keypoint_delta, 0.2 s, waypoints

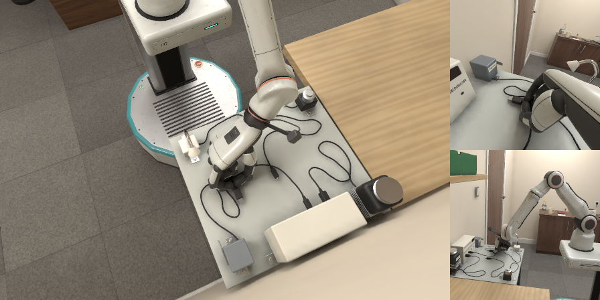R 30 736 200, 14 91 -39, -94 -1 -35, 0, tips 25 63 154, 26 85 155, 9 62 97, -15 59 86, -31 57 78. Base. Camera 1537, 0 92 38, 100 0 0

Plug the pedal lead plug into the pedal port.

R502478500504500501496500498t500501499i500499500m500500500r500500500l501500500 B500500500
